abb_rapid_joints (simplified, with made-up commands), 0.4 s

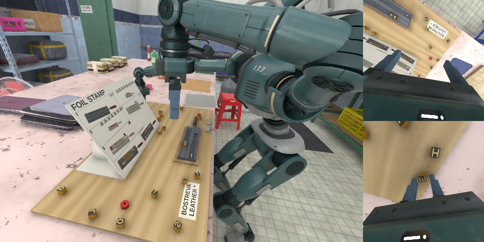R joints 87 26 -106 32 -76 78 -109, 631 -341 38, 0 1 -100, 92 40 0, 32. L joints 131 48 -112 93 -63 98 -138, 454 265 308, 0 0 -100, 0 100 0, 110. Torso joints 300. Base. Camera 476 671 480, -10 -87 -48, -99 9 6
T_ROB_R: MoveAbsJ [86.6,26.0,-106.3,31.8,-75.9,78.3,-108.6], v10, fine, tool0;
T_ROB_R: g_MoveTo 32.1;
T_ROB_L: MoveAbsJ [130.8,48.4,-111.9,93.3,-63.3,98.4,-138.2], v10, fine, tool0;
T_ROB_L: g_MoveTo 110.0;
Set_torso [299.8];
Set_base [0.0,0.0,0.0];

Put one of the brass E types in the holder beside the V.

T_ROB_R: MoveAbsJ [86.3,25.8,-106.2,31.4,-75.9,78.0,-108.7], v10, fine, tool0;
T_ROB_R: g_MoveTo 9.1;
